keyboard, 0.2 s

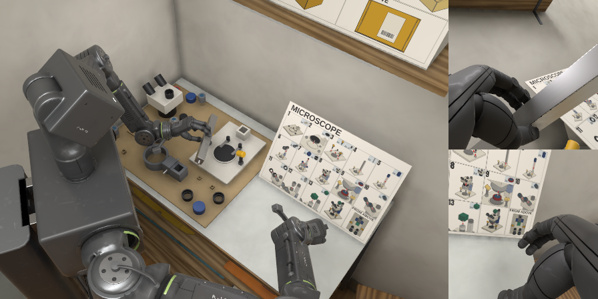R 219 1081 572, -10 95 29, 94 0 33, 55, tips 13 6 104, 20 73 105, 5 73 106, -8 34 55, -18 32 50. L -67 1108 940, 85 51 -11, -52 83 -19, 19, tips 11 -24 104, 21 -54 105, 7 -56 106, -9 -36 47, -18 -35 43. Base. Camera 1278, 0 78 62, 100 0 0

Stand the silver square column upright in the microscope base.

L> d15 r7 w17 k4 q12 l4 x16
